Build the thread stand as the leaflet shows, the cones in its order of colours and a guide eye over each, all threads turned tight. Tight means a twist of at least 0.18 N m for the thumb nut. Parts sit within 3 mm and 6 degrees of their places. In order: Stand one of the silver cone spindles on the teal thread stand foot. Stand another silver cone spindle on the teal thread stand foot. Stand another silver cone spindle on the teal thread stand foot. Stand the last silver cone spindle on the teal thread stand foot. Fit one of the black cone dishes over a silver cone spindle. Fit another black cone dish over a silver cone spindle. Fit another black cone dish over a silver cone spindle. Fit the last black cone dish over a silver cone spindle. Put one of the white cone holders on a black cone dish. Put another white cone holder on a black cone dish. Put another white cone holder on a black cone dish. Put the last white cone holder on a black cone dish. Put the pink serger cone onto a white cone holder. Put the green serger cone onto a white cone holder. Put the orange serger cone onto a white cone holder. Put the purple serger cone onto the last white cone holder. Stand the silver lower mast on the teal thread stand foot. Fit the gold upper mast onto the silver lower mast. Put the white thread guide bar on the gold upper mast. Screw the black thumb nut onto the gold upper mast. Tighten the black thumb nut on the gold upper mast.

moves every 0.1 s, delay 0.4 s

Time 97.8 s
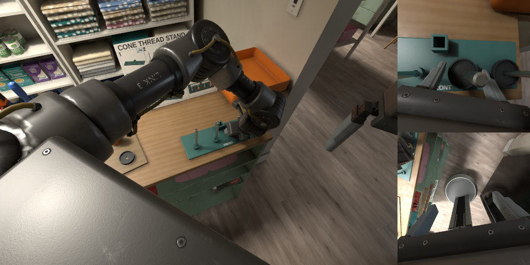C554 R566566282500600500587500451110e617490246 L537658366492587549599499517069e500556343 E529554

L493443503499502501500
L489441503499503501500e483446505
L484448505498505501500e479446504
L478457507498506501500e472453506
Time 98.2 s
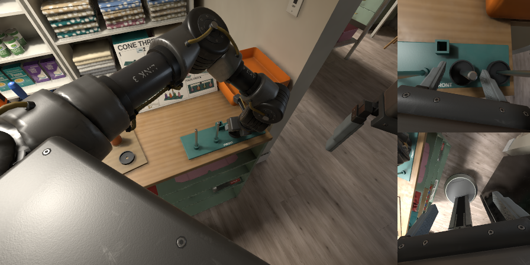C554 R566566282500600500587500451110e617490246 L536648366492587549599499517069e498551345 E529554

L470473509497509501503e462469512
L462487511496511501500
L454501512496514501500
L446510511496517501500
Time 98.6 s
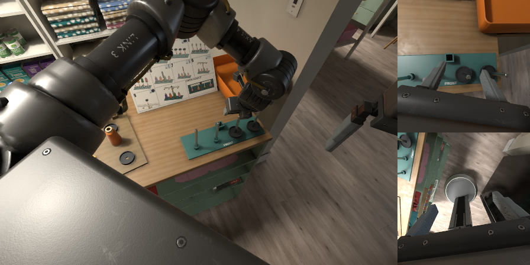C554 R566566282500600500587500451110e617490246 L532628367494587548599500511069e492532347 E529554

L442514509496519500500e418516523
L441515505496519500500e410526519
L441516501497519500500e405533512
L442516498497520500500e410528501
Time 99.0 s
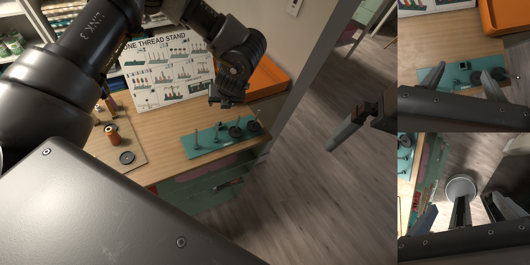C554 R566566282500600500587500451110e617490246 L517623371501589545600502495072e474523353 E529554

L443516494498520500500e410523491
L445515489498520499500e409527481
L446515485499520498500e409531472
L445515482500520498500
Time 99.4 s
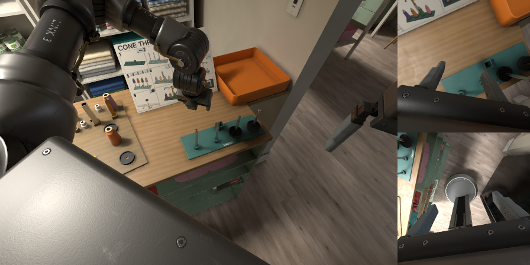C554 R566566282500600500587500451110e618490246 L495629373511591539595501470072e442532360 E529554

L446515479501520498500
L448515474501521498500
L449516470501521498500
L452516467502520497500
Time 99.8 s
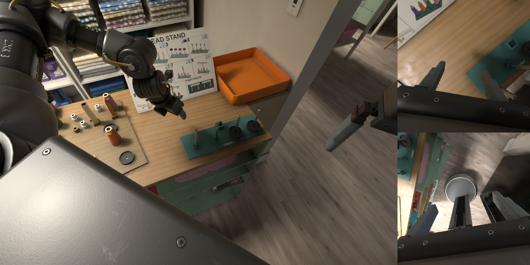C554 R566566282500600500587500451110e617490246 L473635368522592533584499446072e407542354 E529554

L452516464502520497500
L454515462503519496500
L457516461503518496500
L462515462503516497500
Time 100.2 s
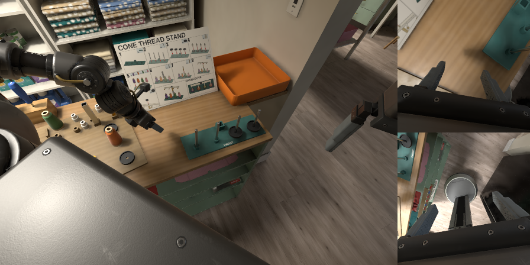C554 R566566282500600500587500451110e618490246 L456640360531591527569498428072e378550335 E529554

L470514468503513498500
L480512478502509498500e490493477
L489509487501505499500e497494492
Le499494500
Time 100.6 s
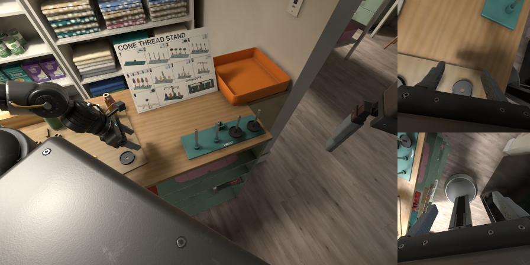C554 R566566282500600500587500451110e618490246 L436647344543588521547498412072e359554309 E529554

hold
hold
hold
L500508499
